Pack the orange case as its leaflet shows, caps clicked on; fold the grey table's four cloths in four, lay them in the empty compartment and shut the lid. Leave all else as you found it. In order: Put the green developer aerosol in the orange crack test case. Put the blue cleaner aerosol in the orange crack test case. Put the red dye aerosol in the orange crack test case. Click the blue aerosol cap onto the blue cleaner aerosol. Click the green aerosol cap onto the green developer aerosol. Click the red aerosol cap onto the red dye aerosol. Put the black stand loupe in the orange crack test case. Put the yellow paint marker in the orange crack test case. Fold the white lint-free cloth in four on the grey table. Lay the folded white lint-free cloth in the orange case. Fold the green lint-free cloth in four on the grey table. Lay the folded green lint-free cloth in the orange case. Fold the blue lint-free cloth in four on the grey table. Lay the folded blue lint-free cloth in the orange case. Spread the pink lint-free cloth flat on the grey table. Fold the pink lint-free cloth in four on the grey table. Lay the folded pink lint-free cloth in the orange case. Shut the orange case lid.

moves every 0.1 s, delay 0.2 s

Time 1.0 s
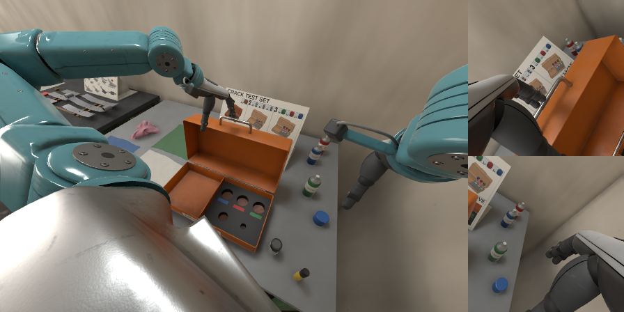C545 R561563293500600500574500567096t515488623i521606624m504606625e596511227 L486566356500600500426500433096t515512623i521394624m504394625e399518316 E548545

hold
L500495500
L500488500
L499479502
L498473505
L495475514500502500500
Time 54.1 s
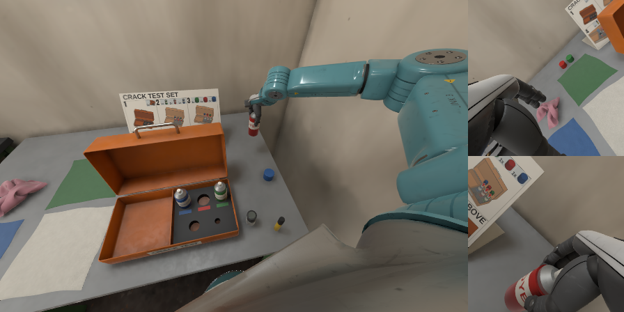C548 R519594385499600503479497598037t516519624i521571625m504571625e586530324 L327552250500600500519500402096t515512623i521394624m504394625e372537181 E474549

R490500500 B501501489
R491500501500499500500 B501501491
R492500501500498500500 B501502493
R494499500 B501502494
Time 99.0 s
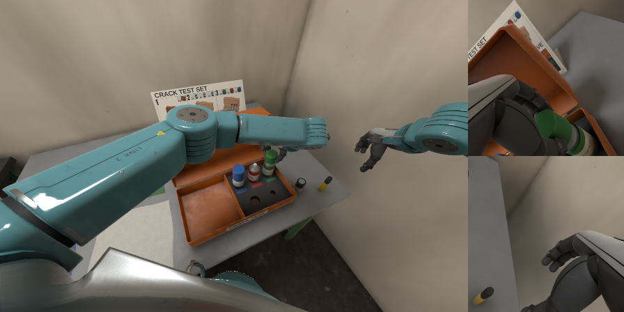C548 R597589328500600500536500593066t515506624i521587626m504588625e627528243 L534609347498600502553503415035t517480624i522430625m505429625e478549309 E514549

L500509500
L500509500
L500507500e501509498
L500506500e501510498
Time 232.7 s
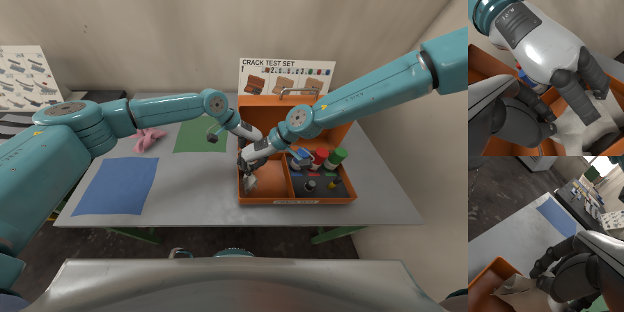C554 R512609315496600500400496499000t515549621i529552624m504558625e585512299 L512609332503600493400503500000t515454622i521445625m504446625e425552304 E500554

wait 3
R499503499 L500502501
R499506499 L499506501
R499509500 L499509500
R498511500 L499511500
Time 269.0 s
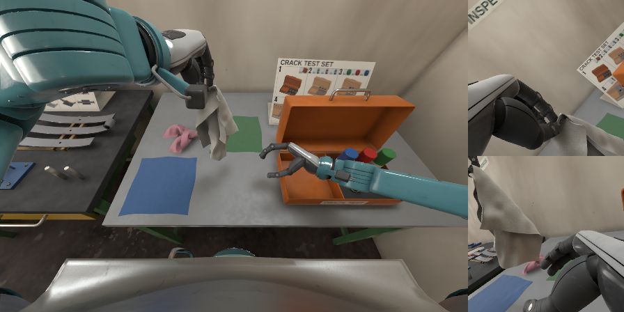C554 R524598313411542484474482595050t515515624i521579625m504579625e626558257 L483542325511591541477542412000t518457623i523443625m504445624e405535299 E500554

hold
hold
hold
hold
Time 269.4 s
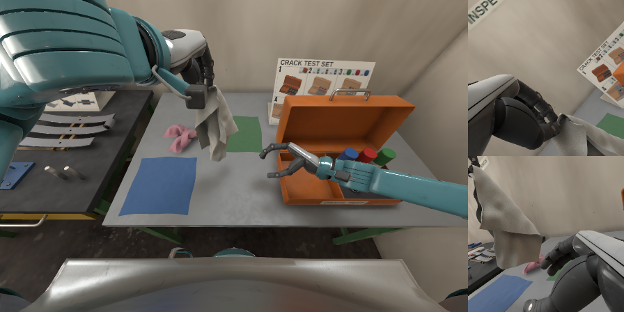C554 R524598313411542484474483595050t515515624i521579625m504579625e626558257 L483542325511591541477542412000t518457623i523443625m504445624e405536299 E500554

hold
hold
hold
hold
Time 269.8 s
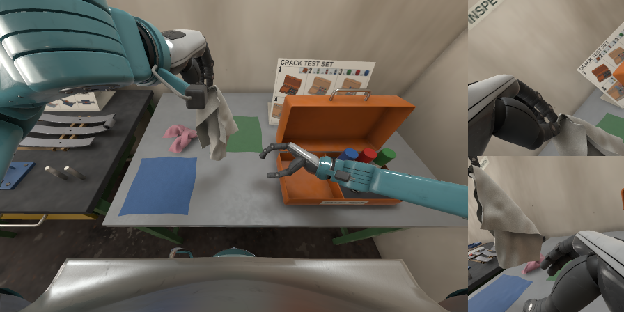C554 R524598313411542484474482595050t515515624i521579625m504579625e626558257 L483542325511591541477542412000t518457623i523443625m504445624e405536299 E500554

L500499500500503500500
R500501500499500501500 L500498501500506500500
R499501501499501501500 L499498501499509500500
R499501501499501501500 L499497502499511500500m500507497
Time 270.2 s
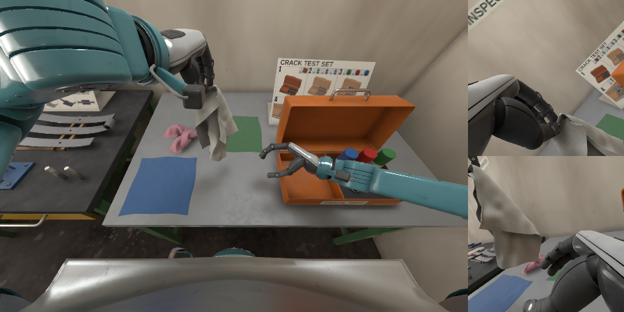C554 R524598313411542484474483595050t515515624i521579625m504579625e626558257 L483542325512591540474542413000t518457623i523443625m504445624e405536299 E500554

R500501501499502501500 L499496502500512501500
R501501502499502501500 L499496502500513501500
R500501502499502501500 L499495502500514500500m501507497
R500501502499501501500 L498496503499514500500
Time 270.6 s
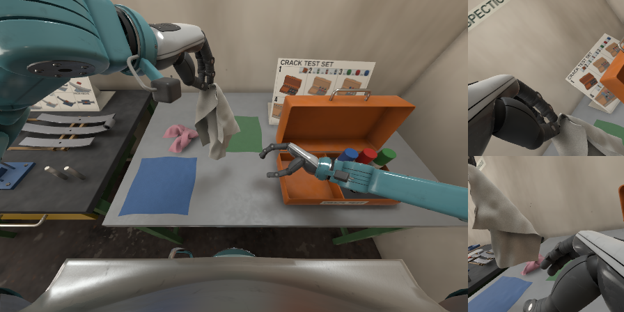C554 R524598314410540485477484596050t515515624i521579625m504579625e626560257 L483541326517591538460541418000t518457623i523443625m503446624e399537296 E500554

R500501501499501501500 L498496502499514501500
R500501502499502501500 L499496502499514501500i497517493
R500501502499502501500 L500496502499514500500
R500501501499502501500 L499496503500514500500e492500493
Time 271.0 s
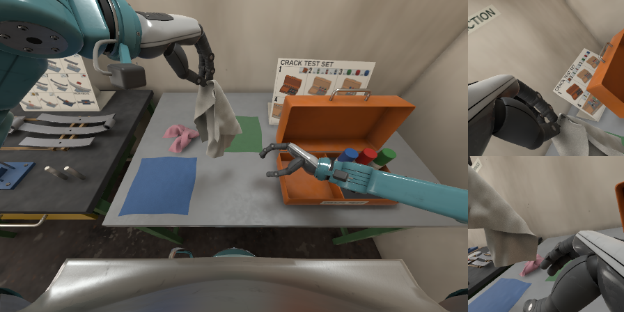C554 R524598314409539486479485597050t515515624i521579625m504579625e626561256 L483539327523592532444540428000t518457623i523443625m504446624e394539292 E500554

R500501501499502501500 L498495503500514500500
R500501501499501501500 L499495503500514500500
R500501502499501501500 L499495503499514501500
R500501502499502501500 L499496503499514501500
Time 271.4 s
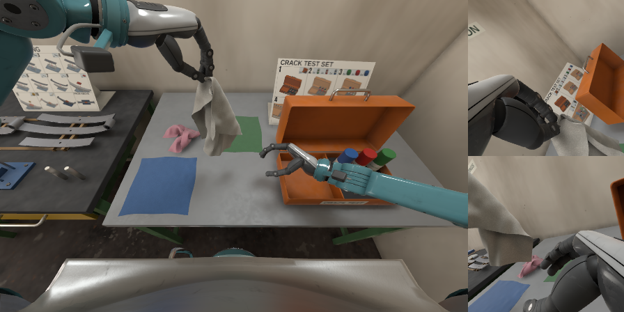C554 R524599315408537488482486597050t515515624i521579625m504579625e625563255 L482537328529592526430539440000t518457623i522443625m504447624e390540289 E500554

R500502502499502501500 L500496502499514500500
R500501501499501501500 L500496502500514500500
R501501502499501501500 L499496503500514501500
R501501502499502501500 L499496503499514501500
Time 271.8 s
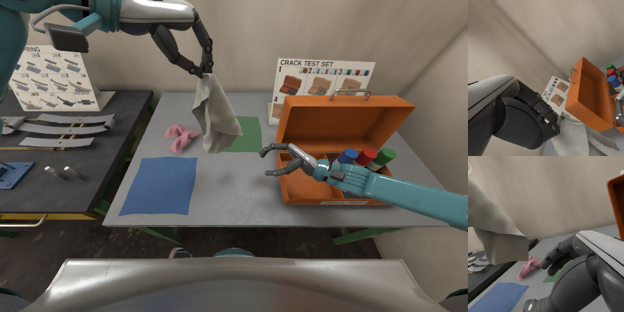C554 R524599316407536489484487598050t515515624i521579625m504579625e625564254 L482535328533593519419538456000t518457623i522443625m504447624e391541289 E500554

R500501501499502501500 L499495502499514501500
R500501501499502501500 L500495502500513501500
R500501501499502501500 L500496503500513501500
R500501502499501501500 L500496503499514501500
